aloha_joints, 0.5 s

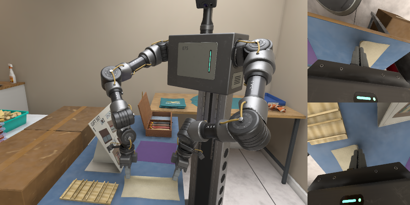R joints 72 8 -122 77 -53 -9 30, 481 -107 40, -1 1 -100, -77 -64 0, 2. L joints 55 18 -108 107 -53 -48 114, 341 61 43, 17 -20 -97, 77 64 0, 2. Torso joints 913. Base. Camera 984 528 622, -70 -66 -27, -69 72 1
[0.953, 0.320, -1.878, 1.864, -0.926, -0.839, 1.985, 0.02, 1.262, 0.144, -2.122, 1.339, -0.918, -0.156, 0.532, 0.02, 0.913, 0.000, 0.000, 0.000]

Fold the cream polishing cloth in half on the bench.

[0.903, 0.256, -1.914, 1.802, -0.892, -0.872, 1.983, 0.23, 1.217, 0.177, -2.147, 1.376, -0.884, -0.226, 0.530, 0.23, 0.913, 0.000, 0.000, 0.000]
